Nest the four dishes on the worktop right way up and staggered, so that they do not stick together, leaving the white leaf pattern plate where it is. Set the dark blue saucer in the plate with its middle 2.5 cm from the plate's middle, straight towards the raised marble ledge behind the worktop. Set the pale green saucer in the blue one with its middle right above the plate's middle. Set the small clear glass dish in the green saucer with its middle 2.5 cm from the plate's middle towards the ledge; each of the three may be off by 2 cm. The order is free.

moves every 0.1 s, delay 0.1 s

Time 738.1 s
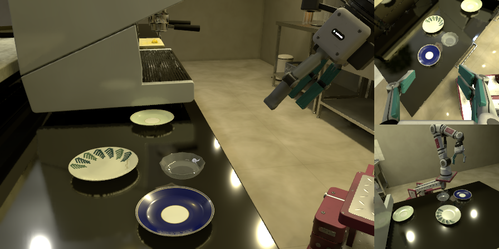C522 R539541366450585519563520575093e636459402

R498520451480496496500
R497518451479497496494
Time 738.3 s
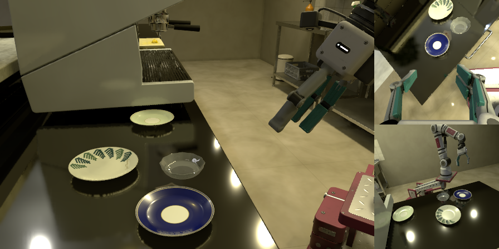C522 R538546355452588506562529573087e632458400

R496514452480498498500
R495511454480500499493
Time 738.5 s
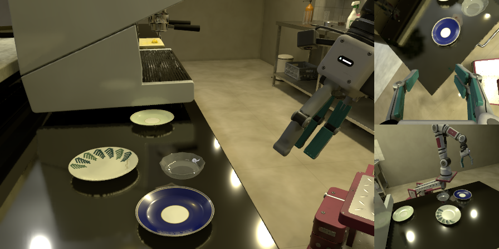C522 R537550345453588493561538569080e628457397

R493509456480502499500
R491507459480504500493
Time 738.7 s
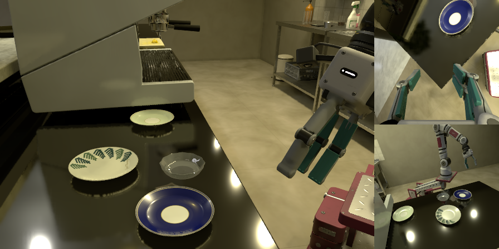C522 R536552337454587484562545564073e626457396

R488505463481506501500
R486504467481507502493
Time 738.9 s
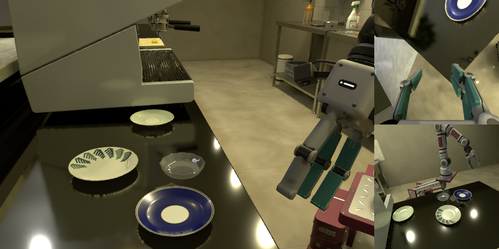C522 R533554327452583471565555552066e620456390

R487503475485507502500
R491501486490505502500
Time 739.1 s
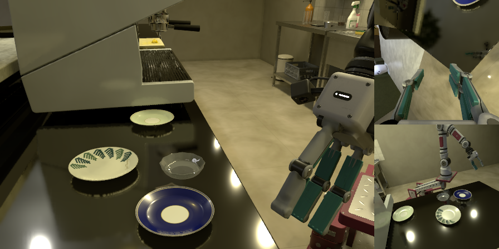C522 R530555322450579466566561543058e619455388

R493499493493504502500
R494499495495504501500
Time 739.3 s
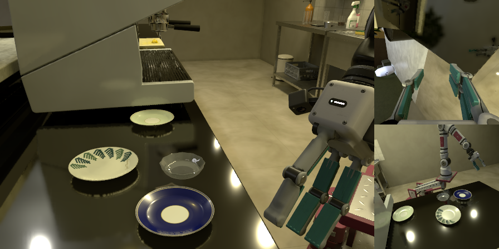C522 R528555319447577463567564537058e617455385

R494499494495504501500
R494500494495504501500
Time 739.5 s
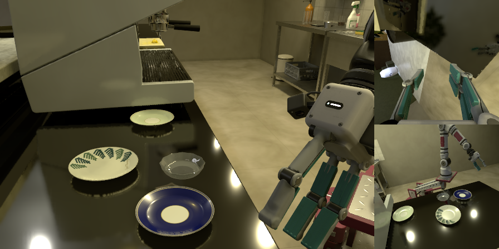C522 R527556318446575462568566533058e616455383

R496500496496503501500
hold
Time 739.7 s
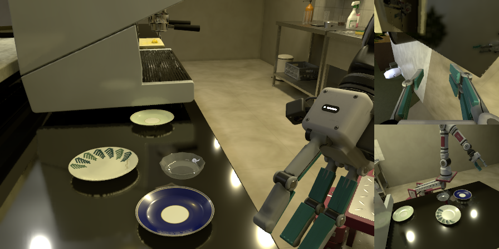C522 R525556317444573461568567529058e615455381

hold
hold
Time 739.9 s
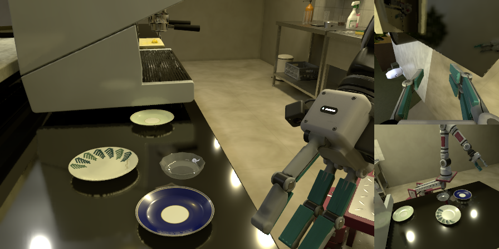C522 R525556316444573460568568528058e615455381

hold
Re503500496
hold
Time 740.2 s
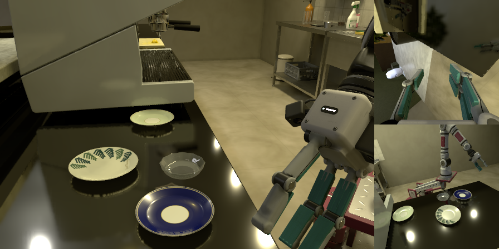C522 R525556316444573460568568528058e615455381

hold
hold
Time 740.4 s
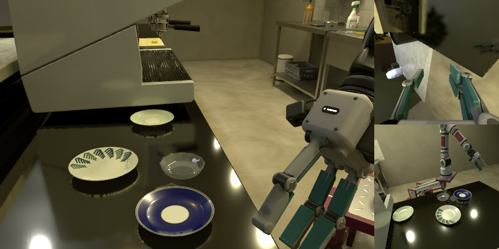C522 R525556317444573461568568527058e615455380

hold
hold
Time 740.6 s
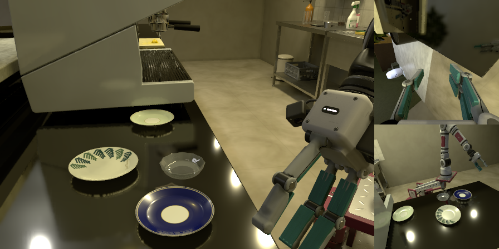C522 R525556316444573461568568528058e615455380

R500498501500500500493
R494500498497504501500
R485502495492510502486e487502491
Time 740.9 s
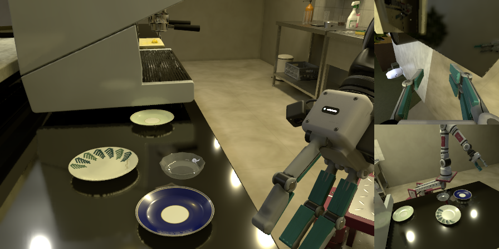C522 R525556316444573461568568528058e615455380

R480505496490515503500e475497490
R473508503489520505494e464498489
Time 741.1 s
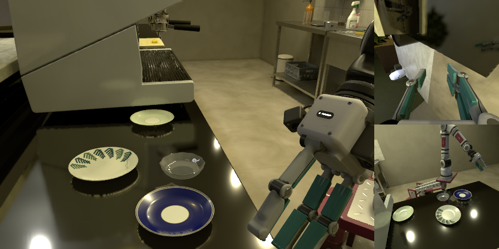C522 R523556315442571460569569522044e615457379

R467519511491525505500
R470516519494527505494
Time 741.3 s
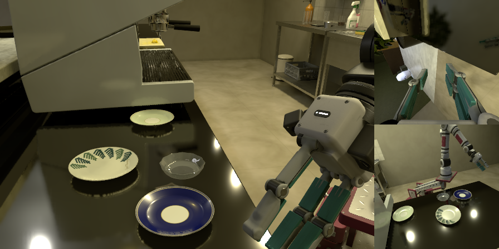C522 R520556314437566460568572511037e610456377

R481513521497522504500
R487511522498519503496
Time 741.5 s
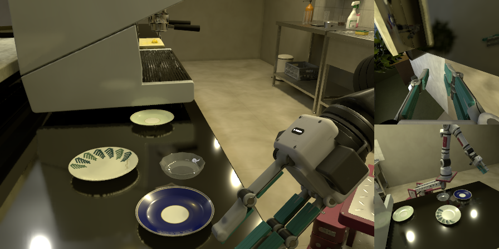C522 R512561319426562474565575491031e600458374

R489512526500519502500
R492513529502519502500
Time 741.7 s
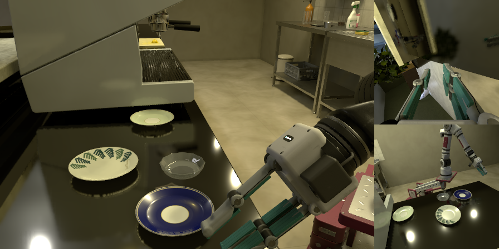C522 R510563323422560481563576484027e598458373

R496513531503519502500
R499513532504519501500
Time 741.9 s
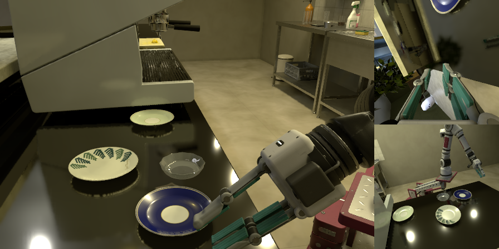C522 R508567331419559496558577475027e592460370

R503513533505519501500
R506513534507519500500
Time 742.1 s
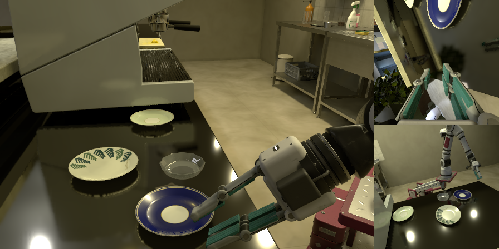C522 R508570336419559506555578471027e590461369

R510512535508518499500
R513511534509518499500
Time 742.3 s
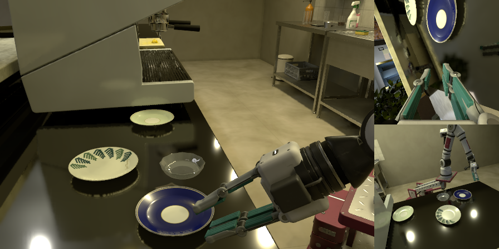C522 R510573345422558523550580467027e585463365

R514512534509517499500
R514516533509516498500e476512489
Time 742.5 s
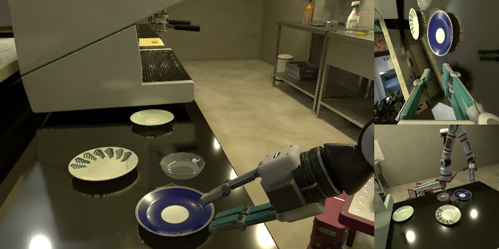C522 R512575350425557534547582466027e584464364

R510519526507512498500
R504522514503507499500
